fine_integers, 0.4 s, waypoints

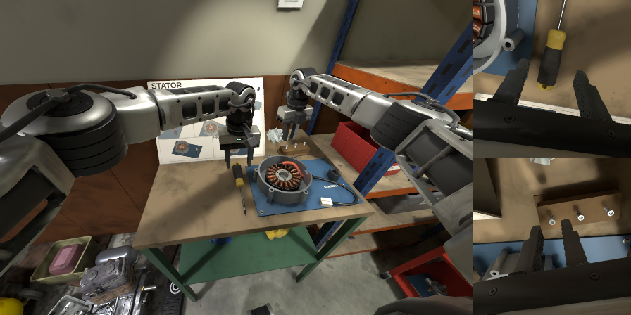R 579 -348 83, 0 0 -100, 5 -100 0, 24. L 484 -120 80, 0 0 -100, 13 99 0, 56. Base. Head -14 40. Camera 122 -21 419, 74 -19 -65, -25 -97 0
57934,-34798,8290,31392,735,-68,2372,48351,-12023,8019,-1999,-31336,59,5625,0,0,0,-2496,7015

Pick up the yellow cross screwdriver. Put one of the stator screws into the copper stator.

57773,-34886,7122,31078,-4317,31,2316,47658,-11929,3988,-1863,-31361,-76,5625,-2,-7,-1,-2491,7013
